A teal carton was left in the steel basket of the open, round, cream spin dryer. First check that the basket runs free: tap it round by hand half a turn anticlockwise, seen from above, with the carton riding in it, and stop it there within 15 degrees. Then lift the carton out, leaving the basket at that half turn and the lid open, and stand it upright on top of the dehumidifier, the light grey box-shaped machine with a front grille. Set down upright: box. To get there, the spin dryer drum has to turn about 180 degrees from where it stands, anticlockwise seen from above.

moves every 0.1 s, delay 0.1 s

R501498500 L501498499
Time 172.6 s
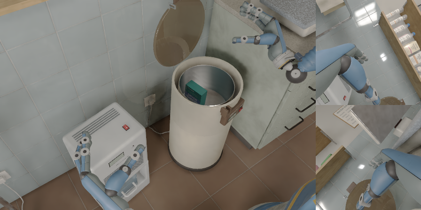C552 R587689513405485528532471590154t526483696i537667699m507668700r478668694e711640479 L459703370522485597598505479154t526517696i537333699m507332700r478331694e492627251

Rt511506502i500505498m500501500
Rt559542501i503524489m500514498r499506498
Rt591589479i506545473m500536493r498519493
Rt576626447i508552462m501554481r494546477 L502497500
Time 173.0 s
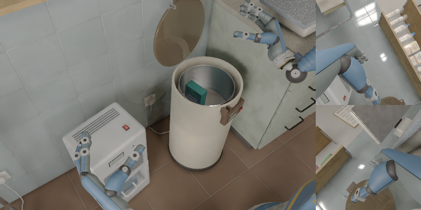C552 R587689514405485528532471590136t591527695i540691688m507687697r477677691e711640479 L459703370522485597598504479154t526517696i537333699m507332700r478331694e492627251

R502499499t512631427i506534472m501555468r494545474
Rt469591445m501528480r495535473
Rt471540476i502508491m500514486r497514487
Rt487510496m500502499
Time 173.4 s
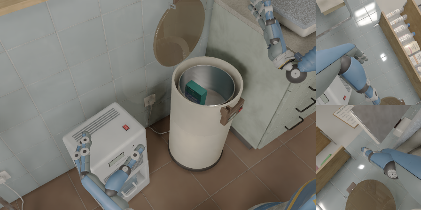C552 R587689514405485528532472590044t600660621i546722663m508738669r470727660e711640479 L460703370522485597598504479154t526517696i537333699m507332700r478331694e492627251

Rt496492512i503492507m500455528r501481516
Rt487481522i504479518m501366523r506404534
Rt473472524i504464524m501336454r510345487
Rt466474516i503473516m501390409r510369419
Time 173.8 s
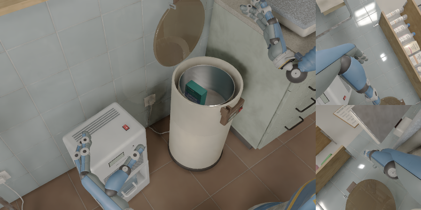C552 R587689513405485527531471591000t582641645i550694685m509597682r477618688e712640479 L459703370522485597598504479154t526517696i537333699m507332700r478331694e492627251

Rt473487505i501486506r504442407
Rt488493501i500497501
Rt497496501m500500490r500502486
Rt499499499i501502498m500502492
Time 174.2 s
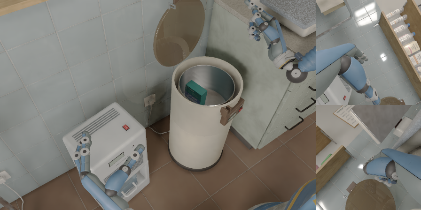C552 R587689513405485528531471590000t557626651i549672697m509563609r481560596e712640479 L459703370522485597598504479154t526517696i537333699m507332700r478331694e492627251

R500502499499501498500t499499500i501503497
R499508497498501495500t500498500
R496516495496502490500t500498500i499497499
R494524493494503486500i500502498
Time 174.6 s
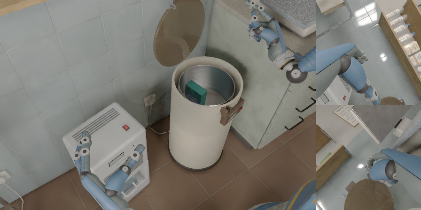C552 R586692513405490530531471591000t556624651i550673694m509564603r481560595e711639478 L459703370522485597598504479154t526517696i537333699m507332700r478331694e492627251

R491530491493504482500
R490534490492505479500
R489536489491505477500i500501500
R489536490491505477500
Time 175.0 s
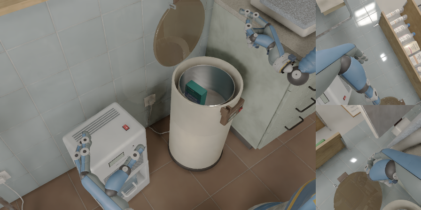C552 R583704511407512534530472591000t556624651i550676693m509564603r481560595e707636478 L459703370522485597598504479154t526517696i537333699m507332700r478331694e492627251

R488536490491505477500
R488536491491505477500
R487537490491505477500
R487536490491505476500
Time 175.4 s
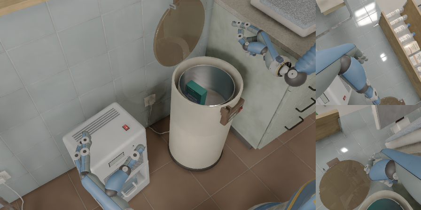C552 R579718508415538537528474592000t556624651i550676693m509564603r481560595e699631476 L459703370522485597598504479154t526517696i537333699m507332700r478331694e492627251

R487536490491505476500
R487537491491505476500
R487537491491505477500
R487538492491505477500e457498487
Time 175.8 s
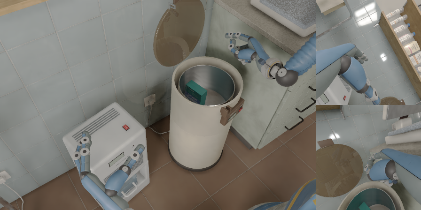C552 R575732505430562536527476593000t556624651i550676693m509564603r481560595e687627473 L459703370522485597598504479154t526517696i537333699m507332700r478331694e492627251

R487537493491505477500e456501486
R489538494491505476500e456504485
R489539495491505476500
R490540495491505477500
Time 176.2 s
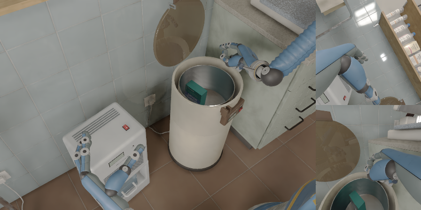C552 R572746503451581532527479594000t556624651i550676693m509564603r481560595e674627468 L459703370522485597598504479154t526517696i537333699m507332700r478331694e492627251

R491539496492505478500
R493537497492504479500
R495533498494503483500
R498530499
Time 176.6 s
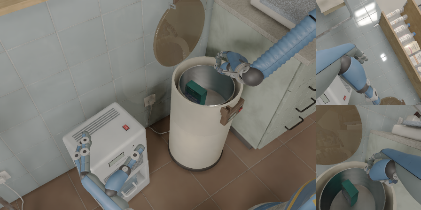C552 R570760501473593526527482594000t556624651i550676693m509564603r481560595e661632463 L459703370522485597598504479154t526517696i537333699m507332700r478331694e492627252

R500522499
hold
R502504500501500500500
hold
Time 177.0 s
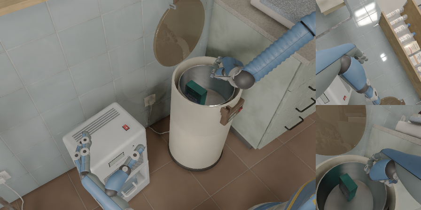C552 R570766501477594525527482594000t556624651i550676693m509564603r481560595e658636462 L460703370522485597598504479154t526517696i537333699m507332700r478331694e492627252

hold
hold
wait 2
R502497500
R503497500
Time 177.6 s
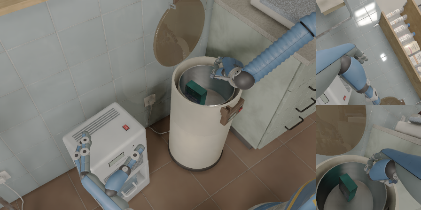C552 R570766501478594525527481594000t556624651i550676693m509564603r481560595e657636462 L459703370522485597598504479154t526517696i537333699m507332700r478331694e492627251

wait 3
R501498500
hold
R501499500
R500508500499503501500
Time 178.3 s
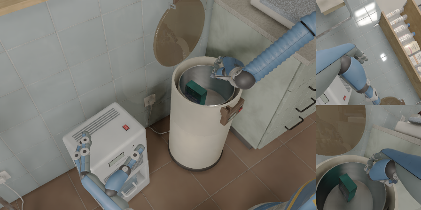C552 R571766501478594525527481594000t556624651i550676693m509564603r481560595e658636462 L459703370522485597598504479154t526517696i537333699m507332700r478331694e492627251

R498518501498506501500
R496530502497510501500
R496536503496512501500
R499533507497511501500
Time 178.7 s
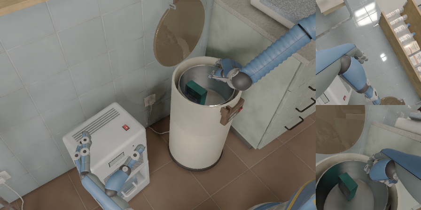C552 R570772502479595524534484593000t556624651i550676693m509564603r481560595e654644460 L459703370522485597598504479154t526517696i537333699m507332700r478331694e492627252

R503525510498508501500
R506514513e498523499 L502497499
R507507514
R503503515502494500500
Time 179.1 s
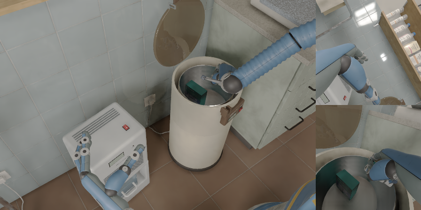C552 R570781505481595523542487590000t556624651i550674694m509564603r481560595e653651459 L459703370522485597598504479154t526517696i537333699m507332700r478331694e492627251

R497503516503487498500
R492504516504481497500i500507497
R487504515505478496500
R485504513505477496500i500510496 L502497500
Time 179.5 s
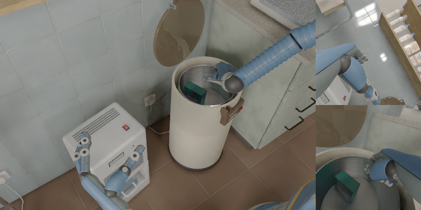C552 R568782509480595524528482594000t556624651i550669695m509564603r481560595e654651460 L459703370522485597598504479154t526517696i537333699m507332700r478331694e492627251

R483503510505476496500
R482502507505476497500i501511496
R482501505505476497500i501511496
R482501503505476497500i501511496 L501498500
